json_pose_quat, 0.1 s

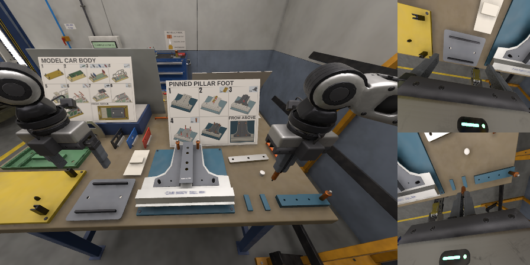R 337 -213 167, 0 -1 -100, 2 -100 1, 5. L 350 310 166, 0 0 -100, 0 -100 0, 110. Base. Head 0 39. Camera 126 0 452, 78 0 -63, 0 -100 0
{"right": {"position": [0.337, -0.213, 0.167], "rotation": [0.003, 1.000, 0.010, -0.002], "gripper": 0.005}, "left": {"position": [0.350, 0.310, 0.166], "rotation": [0.001, -1.000, -0.001, 0.001], "gripper": 0.110}, "base": [0.000, 0.000, 0.000], "head": [0.001, 0.680]}

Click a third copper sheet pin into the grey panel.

{"right": {"position": [0.343, -0.162, 0.167], "rotation": [0.000, 1.000, 0.011, -0.001], "gripper": 0.000}, "left": {"rotation": [0.000, -1.000, -0.001, 0.001]}}
